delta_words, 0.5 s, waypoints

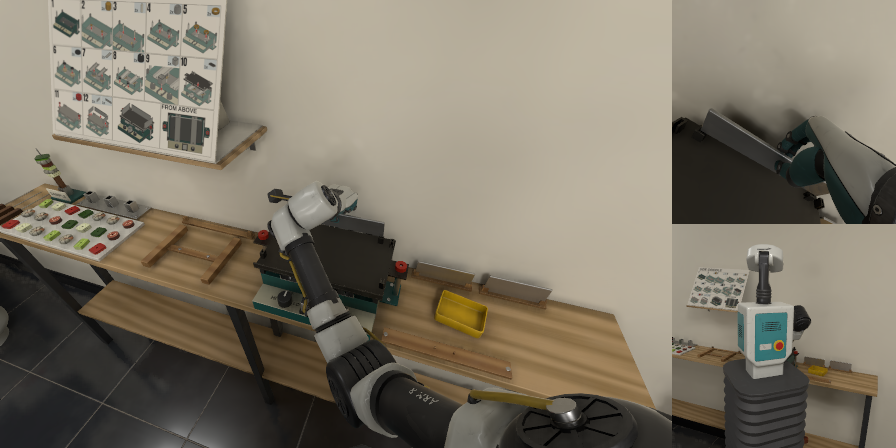R 6 493 601, 13 95 28, 32 -31 90, 0, tips 14 39 124, 23 52 125, 6 53 125, -10 43 56, -22 42 51. Base. Head -28 40. Camera 662, 0 65 76, 100 -1 0

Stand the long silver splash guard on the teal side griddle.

R left 2 down 10 away 1 tipleft 1t501516494i498493497m500495498r500500500l501499501 B500500500
